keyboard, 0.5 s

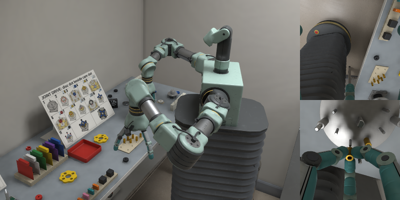R -6 885 1602, 0 100 -1, 63 1 77, 6, tips 0 -11 146, 9 5 146, -10 6 146. L -39 736 1014, 0 100 0, -98 0 -17, 142, tips 0 82 147, 71 -41 147, -71 -41 147. Base. Camera 1004, 1 47 88, 100 -1 0

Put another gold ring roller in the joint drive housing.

R> a1 f3 i1 x6
